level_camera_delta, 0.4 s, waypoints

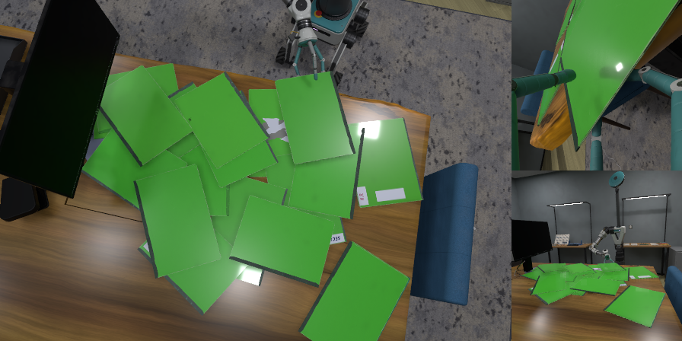R 246 1409 744, 18 29 -94, -6 96 29, 62, tips 0 -38 199, 32 18 199, -32 18 199. Base. Camera 1418, 1 97 25, 100 -1 0

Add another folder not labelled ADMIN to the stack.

R501491497500500500503t500499500i501501500m498501500 B500500500
